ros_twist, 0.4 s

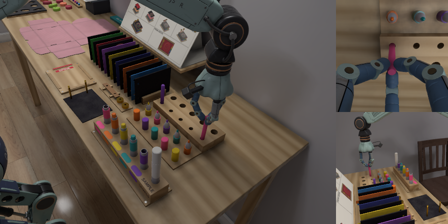R 549 -290 107, -1 0 -100, 45 89 -1, 7, tips 0 -12 146, 9 6 146, -10 6 146. Base. Camera 149 -650 559, 45 62 -64, 83 -55 6

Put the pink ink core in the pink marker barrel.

twist: {linear: {x: -0.087, y: 0.078, z: 0.162}, angular: {x: 0.00, y: 0.00, z: 0.00}}
gripper: {position: 0.000}
thumb: {thumb_x: 0.000, thumb_y: 0.000, thumb_z: 0.000}
index: {index_x: 0.000, index_y: 0.000, index_z: 0.000}
middle: {middle_x: 0.000, middle_y: 0.000, middle_z: 0.000}
cmd_vel: {linear: {x: 0.000, y: 0.000}, angular: {z: 0.000}}
